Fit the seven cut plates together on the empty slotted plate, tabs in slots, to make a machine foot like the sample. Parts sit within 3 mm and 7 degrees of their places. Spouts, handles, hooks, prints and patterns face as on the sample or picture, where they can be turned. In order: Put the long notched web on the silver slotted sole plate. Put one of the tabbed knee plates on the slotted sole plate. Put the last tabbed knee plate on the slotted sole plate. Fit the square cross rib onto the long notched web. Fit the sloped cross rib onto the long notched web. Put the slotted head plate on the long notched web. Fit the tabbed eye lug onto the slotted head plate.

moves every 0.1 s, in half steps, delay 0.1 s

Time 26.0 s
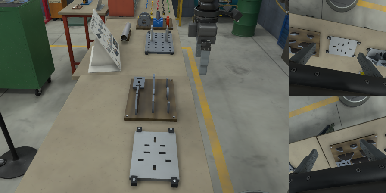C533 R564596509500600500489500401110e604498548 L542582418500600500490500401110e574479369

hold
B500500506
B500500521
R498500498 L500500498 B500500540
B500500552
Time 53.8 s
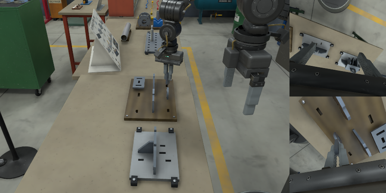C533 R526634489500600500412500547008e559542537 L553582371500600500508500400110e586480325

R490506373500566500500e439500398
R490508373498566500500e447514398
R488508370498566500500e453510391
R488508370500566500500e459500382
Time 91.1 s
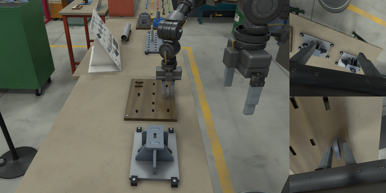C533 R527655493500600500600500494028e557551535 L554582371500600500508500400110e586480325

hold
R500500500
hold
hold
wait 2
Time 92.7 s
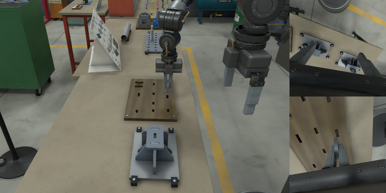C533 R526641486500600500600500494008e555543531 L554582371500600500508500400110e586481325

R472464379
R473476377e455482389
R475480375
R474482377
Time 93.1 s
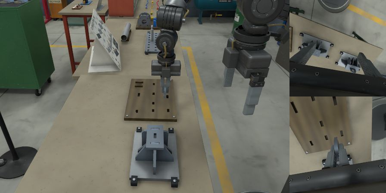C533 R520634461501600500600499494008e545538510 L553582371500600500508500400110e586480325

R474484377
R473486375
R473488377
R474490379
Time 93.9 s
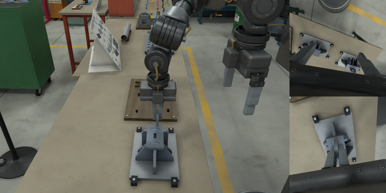C533 R510629411501600500600499494008e541539460 L554582371500600500508500400110e586480325

R494514474
R497510493
hold
hold
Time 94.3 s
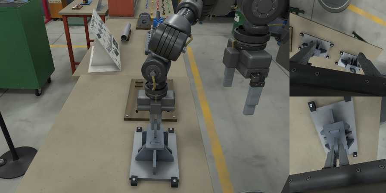C533 R508632404500600500600500494008e543542451 L553582371500600500508500400110e586480325

R500498500
hold
hold
R500504500
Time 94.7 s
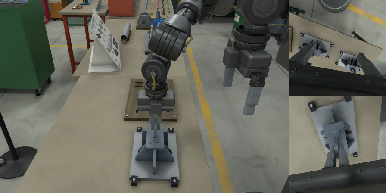C533 R508632404500600500600500494008e543542451 L554582371500600500508500400110e586480325

R500508500
R500510500
R500510500
R500510500
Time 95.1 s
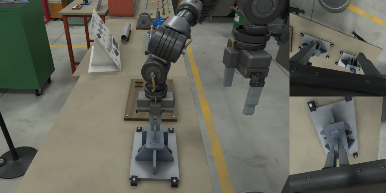C533 R508633404500600500600500494008e543543451 L554582371500600500508500400110e586480325

R500510500
R500508500
R502506500
hold
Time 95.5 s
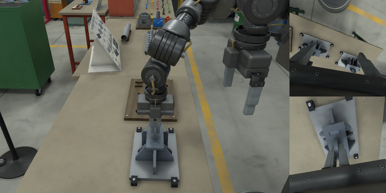C533 R508635404500600500600500494008e543545450 L553582371500600500508500400110e586480325

hold
hold
R500502500500498500520
hold
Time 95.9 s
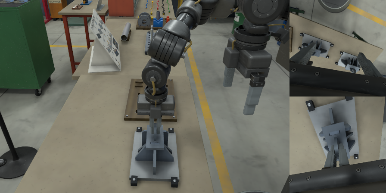C533 R508636404500600500600500494008e543545451 L554582371500600500508500400110e586480325

R500502500500500500500
hold
hold
hold
R500486500
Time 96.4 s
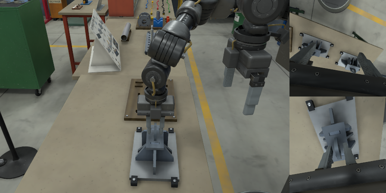C533 R508636404500600500600500494028e543545451 L553582371500600500508500400110e586480325

R500470502
R500444502
R505426507500500500540
R509422525500500500540e500436535
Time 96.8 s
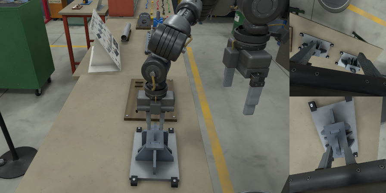C533 R508630404500600500600500494028e543541451 L553582371500600500508500400110e586480325

R516434547500500500540e500428555
R519454562500500500540
R520472566500500498540
R515488553500500498540
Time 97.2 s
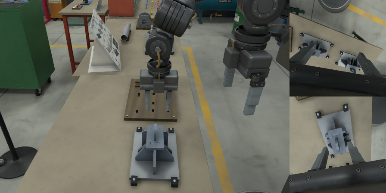C533 R511616412499600500600501494058e543528462 L554582371500600500508500400110e586480325

R511494533500500500538
R507498514
hold
hold
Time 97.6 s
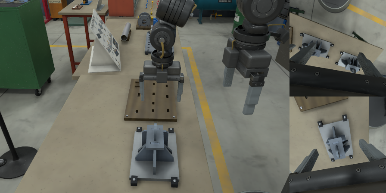C533 R513615420500600500600500494110e542526471 L553582371500600500508500400110e586480325

hold
R500500502
hold
hold
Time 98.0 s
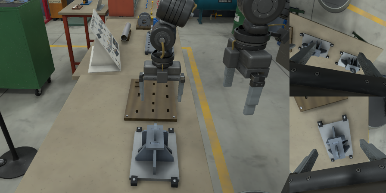C533 R513615420500600500600500494110e542526471 L554582371500600500508500400110e586480325

hold
R500500502
hold
hold
hold
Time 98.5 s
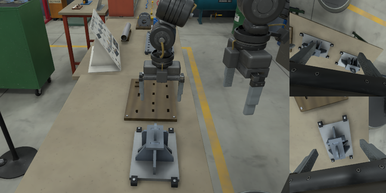C533 R513615420500600500600500494110e542526472 L554582371500600500508500400110e586480325

hold
hold
hold
hold
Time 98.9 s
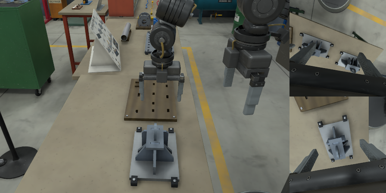C533 R513615420500600500600500494110e542526472 L554582371500600500508500400110e586480325

hold
hold
hold
hold
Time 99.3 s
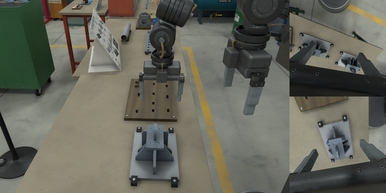C533 R513615420500600500600500494110e542526472 L554582371500600500508500400110e586480325

done
